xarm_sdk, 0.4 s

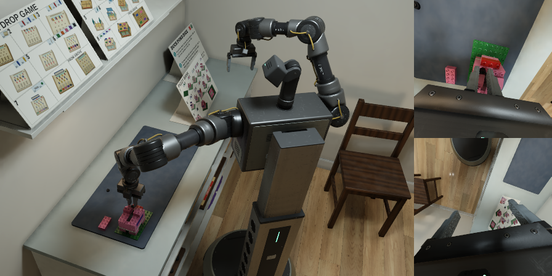R 453 61 1299, 0 0 -100, 0 100 0, 110. L 22 642 911, 0 0 -100, -53 -85 0, 17. Base. Camera -1102 649 2266, 73 -21 -66, -22 -97 6
right.set_servo_cartesian([452.8, 60.7, 1298.7, -179.9, 0.0, 180.0])
right.set_gripper_position(850)
left.set_servo_cartesian([22.5, 641.8, 911.0, 180.0, -0.1, -32.1])
left.set_gripper_position(134)
base.move(0.0, 0.0, 0.0)

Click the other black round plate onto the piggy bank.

right.set_servo_cartesian([452.9, 60.4, 1298.5, -180.0, 0.0, 180.0])
left.set_servo_cartesian([50.1, 658.0, 916.5, 180.0, -0.1, -30.4])
left.set_gripper_position(165)
